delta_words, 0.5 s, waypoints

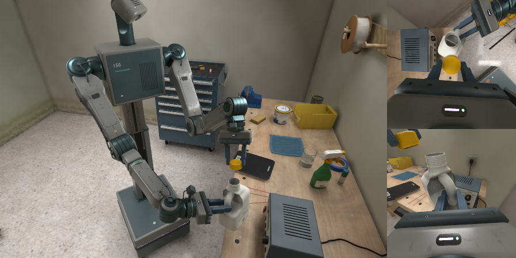R 116 688 534, 97 15 19, 21 -12 -97, 23. L 156 580 646, 2 90 -44, -94 17 31, 46. Camera 1768, 0 55 83, 100 0 0

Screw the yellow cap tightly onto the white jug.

R left 1 tipaway 0 close 7 L left 14 up 1 near 12 tipnear 2 ccw 11 tipleft 5 close 6
